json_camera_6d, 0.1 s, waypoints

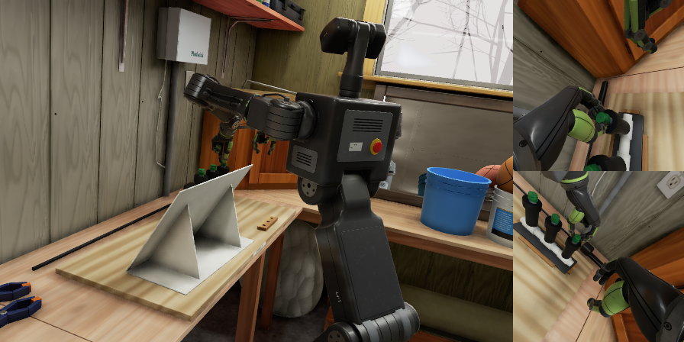R 31 -87 1776, -12 96 24, -97 -16 16, 36, tips 15 21 125, 24 72 126, 6 72 125, -10 40 66, -21 39 59. L -138 -44 1705, -13 96 26, 27 29 -92, 15, tips 15 -32 123, 23 -64 125, 6 -62 124, -10 -43 57, -22 -42 51. Base. Camera 584, 12 -96 -24
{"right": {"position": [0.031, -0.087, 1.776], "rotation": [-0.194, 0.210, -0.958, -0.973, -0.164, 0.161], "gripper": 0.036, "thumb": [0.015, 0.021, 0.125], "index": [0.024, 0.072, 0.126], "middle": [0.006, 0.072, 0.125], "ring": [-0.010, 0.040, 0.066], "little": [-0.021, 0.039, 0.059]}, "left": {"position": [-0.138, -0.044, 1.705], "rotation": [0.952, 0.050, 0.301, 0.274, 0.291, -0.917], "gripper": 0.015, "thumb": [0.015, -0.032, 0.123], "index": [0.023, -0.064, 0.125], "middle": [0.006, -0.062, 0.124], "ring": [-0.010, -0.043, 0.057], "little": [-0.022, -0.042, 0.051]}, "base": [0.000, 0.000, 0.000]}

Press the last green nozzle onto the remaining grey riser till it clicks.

{"right": {"position": [0.030, -0.087, 1.777], "rotation": [-0.194, 0.210, -0.958, -0.973, -0.163, 0.161], "gripper": 0.035, "thumb": [0.015, 0.021, 0.125], "index": [0.024, 0.072, 0.126], "middle": [0.006, 0.072, 0.125], "ring": [-0.010, 0.040, 0.066], "little": [-0.021, 0.039, 0.059]}, "left": {"position": [-0.140, -0.027, 1.705], "rotation": [0.952, 0.052, 0.302, 0.276, 0.279, -0.920], "gripper": 0.001, "thumb": [0.020, -0.062, 0.110], "index": [0.021, -0.047, 0.120], "middle": [0.005, -0.046, 0.117], "ring": [-0.010, -0.043, 0.056], "little": [-0.021, -0.042, 0.051]}, "base": [0.000, -0.001, 0.000]}
